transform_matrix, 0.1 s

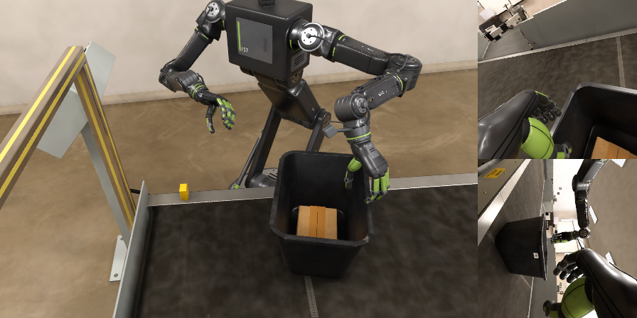R 427 113 261, 61 58 -53, -47 81 35, 46, tips 15 17 124, 21 77 125, 4 77 125, -12 78 122, -27 80 109. L 430 605 259, 17 -8 -98, -16 -98 5, 46, tips 15 -16 124, 21 -77 125, 4 -78 125, -13 -78 122, -27 -80 109. Camera 1167 871 1012, -56 -52 -64, -64 76 -6
right matrix: -0.635 -0.469 0.614 0.427 -0.038 0.813 0.582 0.113 -0.772 0.346 -0.534 0.261; gripper: 0.046; thumb: 0.015 0.017 0.124; index: 0.021 0.077 0.125; middle: 0.004 0.077 0.125; ring: -0.012 0.078 0.122; little: -0.027 0.080 0.109
left matrix: 0.971 -0.165 0.172 0.430 -0.152 -0.985 -0.082 0.605 0.183 0.054 -0.982 0.259; gripper: 0.046; thumb: 0.015 -0.016 0.124; index: 0.021 -0.077 0.125; middle: 0.004 -0.078 0.125; ring: -0.013 -0.078 0.122; little: -0.027 -0.080 0.109

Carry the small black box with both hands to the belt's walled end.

right matrix: -0.635 -0.469 0.614 0.427 -0.038 0.813 0.581 0.156 -0.772 0.345 -0.534 0.261; thumb: 0.015 0.016 0.124
left matrix: 0.965 -0.038 0.259 0.430 -0.031 -0.999 -0.028 0.612 0.260 0.019 -0.965 0.258; thumb: 0.015 -0.015 0.124
